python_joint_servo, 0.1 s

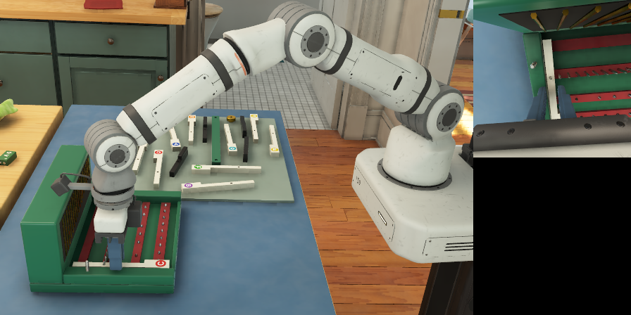R joints -19 57 63 0 60 25, 715 232 935, 0 0 -100, -10 -99 0, 17. Torso joints 551. Camera 647 1046 1571, -15 -87 -47, -99 14 5
arm.servo_j([-0.340, 0.987, 1.105, 0.002, 1.046, 0.442])
arm.gripper.move(0.017)
torso.move(0.551)

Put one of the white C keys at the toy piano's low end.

arm.servo_j([-0.340, 0.984, 1.104, 0.002, 1.050, 0.442])
arm.gripper.move(0.026)
